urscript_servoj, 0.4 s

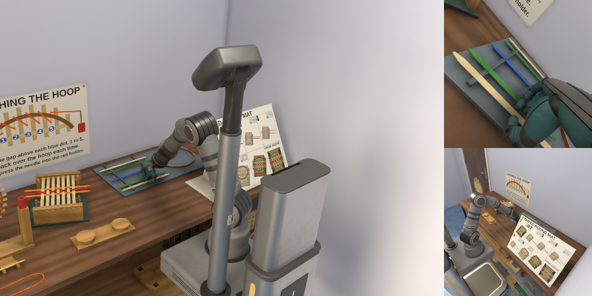R joints -22 24 -29 114 64 14 -60, 534 -13 14, 1 0 -100, 100 1 1, 7, tips 14 25 91, 15 53 92, 6 37 62. Torso joints 447. Base. Camera -763 869 990, 64 -62 -46, -67 -74 8
servoj([-0.3809, 0.4181, -0.5083, 1.9963, 1.1084, 0.2414, -1.0500])
rq_move(232)
set_thumb([0.014, 0.025, 0.091])
set_index([0.015, 0.053, 0.092])
set_middle([0.006, 0.037, 0.062])
set_torso([0.447])
set_base([0.000, 0.000, 0.0000])

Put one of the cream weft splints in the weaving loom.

servoj([-0.3797, 0.4208, -0.5073, 1.9945, 1.1092, 0.2420, -1.0502])
rq_move(255)
set_thumb([0.014, 0.030, 0.091])
set_index([0.015, 0.048, 0.092])
set_base([0.000, 0.000, 0.0005])
